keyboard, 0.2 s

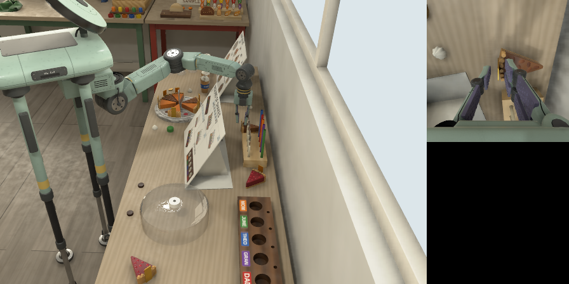R 156 983 1623, 0 100 0, 99 0 -13, 26. Base. Camera 1045, 1 57 82, 100 -2 0

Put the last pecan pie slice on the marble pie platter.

> f2
